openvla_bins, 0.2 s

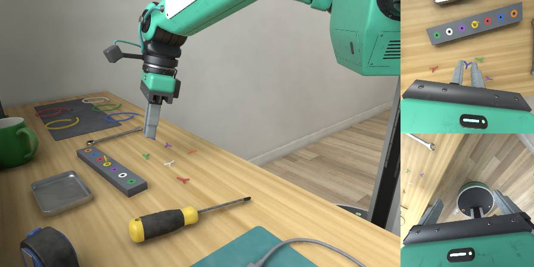R -24 -349 809, 4 93 37, 16 -38 91, 110. L -106 -7 582, -20 94 29, -32 -34 88, 17. Camera 286, -4 -93 -37

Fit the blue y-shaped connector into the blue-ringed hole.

128 128 128 128 128 128 255 104 128 133 119 114 151 30
